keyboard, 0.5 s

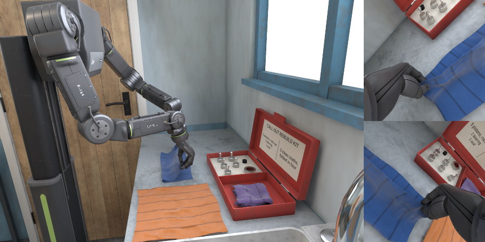R -24 455 899, -38 92 -4, 92 38 9, 0, tips 11 42 102, 18 45 106, 2 47 105, -11 39 103, -23 41 92. L -43 458 1117, -42 91 -3, -90 -42 -9, 0, tips 15 -41 102, 17 -48 106, 4 -45 105, -11 -40 102, -23 -41 92. Base. Camera 514, -1 28 96, 100 5 0

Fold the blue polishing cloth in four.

R> d15 f20 w1 k1 j3 L> d13 f19 w2 j2
